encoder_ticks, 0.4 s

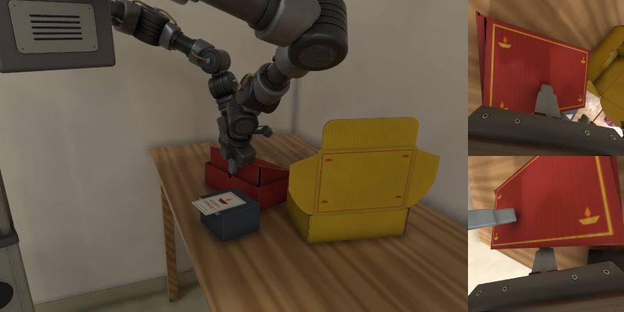R joints 71 24 -118 97 -23 -22 -28, 492 -61 100, 23 45 -86, -1 -88 -47, 0. L joints 75 6 -110 66 -43 7 -29, 562 -21 130, 0 -42 -91, -1 -91 42, 0. Torso joints 895. Base. Camera -111 -777 475, 61 72 -34, 76 -65 0
2861,2322,703,3150,1787,1799,1731,0,2901,2114,799,2797,1563,2124,1719,0,895,0,0,2048

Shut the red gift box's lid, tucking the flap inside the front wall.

2860,2323,704,3152,1787,1795,1732,0,2896,2114,798,2795,1564,2125,1717,0,895,0,0,2048
